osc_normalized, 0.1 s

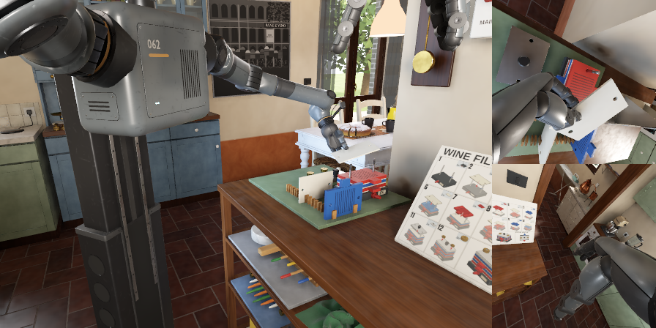R 554 -145 522, 0 0 -100, 100 0 0, 96, tips 17 -13 122, 29 106 123, 6 107 125, -18 107 121. L 407 637 180, 51 -83 -23, -21 -38 90, 0, tips 16 -39 123, 24 -53 125, 6 -53 124, -13 -53 120. Base. Camera 569 -582 499, -42 86 -30, 90 43 -3

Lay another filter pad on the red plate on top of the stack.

[0.000, 0.000, 0.000, 0.000, 0.000, 0.000, -1.00, 0.000, 0.000, 0.000, 0.000, 0.000, 0.000, 0.000, 0.000, 0.000, 0.000, 0.000, 0.000, 0.038, 0.004, -0.022, -0.101, 0.058, 0.148, 1.00, 0.000, 0.000, 0.000, 0.000, 0.000, 0.000, 0.000, 0.000, 0.000, 0.000, 0.000, 0.000, 0.000, 0.000, 0.000]
